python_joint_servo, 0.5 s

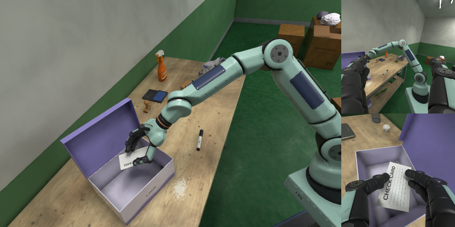R joints 45 27 31 90 -44 22 77, 756 -512 181, 72 -4 -70, 7 -99 12, 43, tips 0 -33 176, 15 27 176, -15 38 178. L joints -20 -1 -18 104 26 116 -42, 390 66 537, -21 -98 -7, -97 19 16, 152, tips 0 92 177, 15 -91 178, -15 -91 178. Torso joints 512. Camera 764 22 843, -23 -71 -67, -93 36 -6
right.servo_j([0.777, 0.468, 0.536, 1.570, -0.768, 0.388, 1.349])
right.gripper.move(0.043)
right.move_thumb(0.000, -0.033, 0.176)
right.move_index(0.015, 0.027, 0.176)
right.move_middle(-0.015, 0.038, 0.178)
left.servo_j([-0.345, -0.011, -0.316, 1.822, 0.445, 2.024, -0.737])
left.gripper.move(0.152)
left.move_thumb(0.000, 0.092, 0.177)
left.move_index(0.015, -0.091, 0.178)
left.move_middle(-0.015, -0.091, 0.178)
torso.move(0.512)

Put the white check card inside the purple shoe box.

right.servo_j([0.725, 0.503, 0.507, 1.522, -0.788, 0.399, 1.358])
right.gripper.move(0.028)
right.move_thumb(0.000, -0.026, 0.174)
right.move_index(0.015, 0.026, 0.176)
right.move_middle(-0.015, 0.028, 0.176)
left.servo_j([-0.344, -0.010, -0.316, 1.821, 0.444, 2.027, -0.739])
